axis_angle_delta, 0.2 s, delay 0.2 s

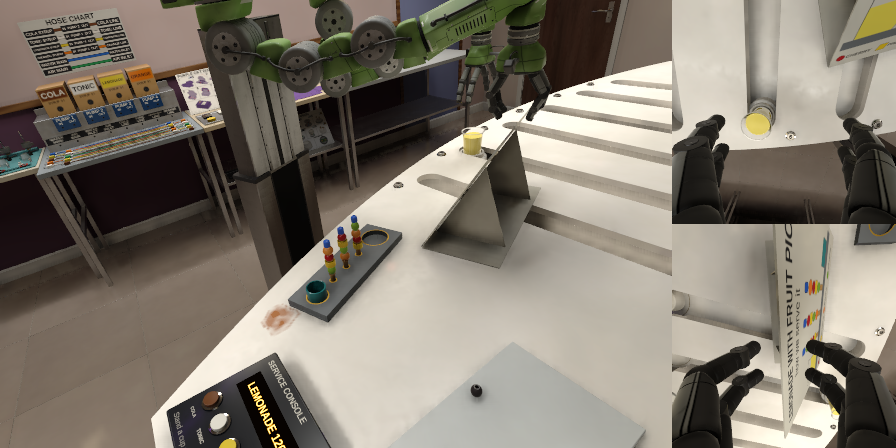R 651 86 296, 0 8 -100, -100 0 0, 50, tips 18 -33 146, 18 33 146, -18 33 147, -18 -33 147. L 448 443 234, 0 0 -100, -28 -96 0, 126, tips 18 74 147, 18 -74 147, -18 -74 147, -18 74 147. Base. Camera 864 -848 595, -56 64 -52, 80 58 -14

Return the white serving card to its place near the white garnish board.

right position: -0.1 0.0 -0.5; rotation: 0.83 -0.12 0.55 0.2; gripper: 4.5; thumb: 0.0 0.3 0.0; index: 0.0 -0.4 0.0; middle: 0.0 -0.4 0.0; ring: 0.0 0.4 0.0
left position: 0.0 0.0 0.0
base: 0.0 0.0 0.0
